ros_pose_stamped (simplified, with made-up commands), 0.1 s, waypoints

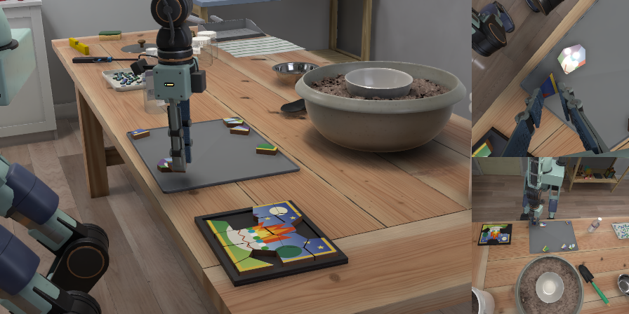R 375 4 54, 0 -1 -100, 31 95 0, 29. Base. Camera 359 -1178 510, 9 93 -37, 99 -11 -3
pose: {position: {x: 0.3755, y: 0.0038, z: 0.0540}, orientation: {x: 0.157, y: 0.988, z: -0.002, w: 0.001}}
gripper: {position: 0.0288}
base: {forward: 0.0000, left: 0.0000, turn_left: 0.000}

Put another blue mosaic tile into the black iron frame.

pose: {position: {x: 0.4248, y: -0.0644, z: 0.0739}, orientation: {x: 0.301, y: 0.954, z: -0.002, w: 0.001}}
gripper: {position: 0.0217}
base: {forward: -0.0004, left: -0.0005, turn_left: 0.000}
